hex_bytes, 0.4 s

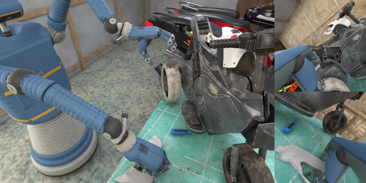R 6 778 417, 0 100 0, 94 0 -33, 30, tips 28 36 179, 30 113 180, 11 71 106, -19 67 94. L 104 423 880, 48 88 -2, -88 48 1, 115, tips 26 -4 198, 37 -145 200, 7 -145 200, -22 -146 194. Camera 783, -5 60 80, 100 8 0

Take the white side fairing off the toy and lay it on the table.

7FD7F564F800800800CBF81681E7E87FE80D8098007FF8697FE7F88596517E9A7477F7EB7DC40B800800800800800800800800800800800800
